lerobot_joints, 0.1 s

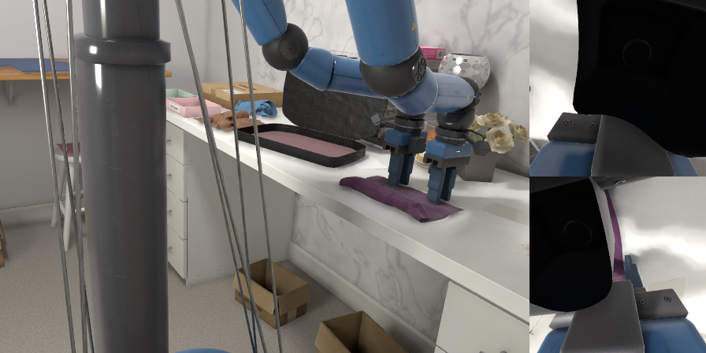R joints -16 26 58 1 -86 -75, 556 -75 767, -4 0 -100, 100 1 -4, 26. L joints -20 27 56 1 -85 -69, 549 41 766, -3 0 -100, -100 -1 3, 23. Torso joints 707. Base. Camera -302 -709 1126, 50 80 -32, 86 -51 6
{"right_j1.pos": -16.3, "right_j2.pos": 25.9, "right_j3.pos": 58.1, "right_j4.pos": 0.6, "right_j5.pos": -85.9, "right_j6.pos": -74.6, "right_grip.pos": 27, "left_j1.pos": -20.1, "left_j2.pos": 26.8, "left_j3.pos": 56.3, "left_j4.pos": 0.6, "left_j5.pos": -85.0, "left_j6.pos": -69.3, "left_grip.pos": 25, "t1.pos": 707.0, "forward.pos": 0.0, "left.pos": 0.0, "turn_left.pos": 0.0}

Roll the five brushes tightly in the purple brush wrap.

{"right_j1.pos": -16.3, "right_j2.pos": 25.9, "right_j3.pos": 57.7, "right_j4.pos": 0.5, "right_j5.pos": -85.5, "right_j6.pos": -74.6, "right_grip.pos": 27, "left_j1.pos": -20.1, "left_j2.pos": 27.5, "left_j3.pos": 54.9, "left_j4.pos": 0.8, "left_j5.pos": -84.6, "left_j6.pos": -69.4, "left_grip.pos": 25, "t1.pos": 707.0, "forward.pos": 0.0, "left.pos": -0.2, "turn_left.pos": 0.0}
